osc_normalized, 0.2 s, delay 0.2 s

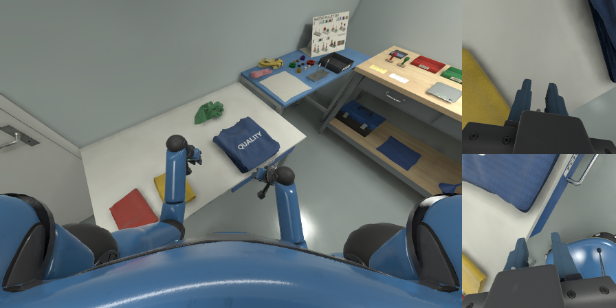R 420 -131 922, 39 27 -88, -23 -90 -37, 36. L 499 176 936, 20 -15 -97, -5 -99 14, 24. Base. Head 0 57. Camera 100 0 1632, 54 0 -84, 0 -100 0

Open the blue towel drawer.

[0.078, -0.182, -0.131, 0.129, -0.021, -0.092, 0.24, 0.000, 0.000, 0.000, 0.000, 0.000, 0.000, 0.50, 0.000, 0.000, 0.000, 0.000, 0.000]
